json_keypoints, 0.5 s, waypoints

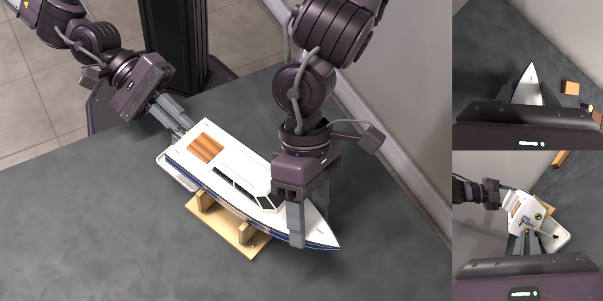R 463 265 70, 38 89 -27, 51 -44 -74, 7. L 586 497 99, 50 27 -82, 85 -35 40, 56. Camera 915 474 781, -51 -16 -85, -31 95 1
{"right": {"points": [417.4, 158.6, 101.8, 456.3, 270.9, 80.1, 470.3, 258.7, 59.8]}, "left": {"points": [525.5, 465.3, 197.9, 617.6, 484.0, 114.2, 553.4, 510.4, 83.9]}}

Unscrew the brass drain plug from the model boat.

{"right": {"points": [420.3, 157.0, 101.4, 446.4, 271.8, 69.9, 485.3, 254.7, 68.5]}, "left": {"points": [524.9, 465.1, 197.5, 614.7, 484.5, 112.9, 556.0, 509.0, 84.8]}}
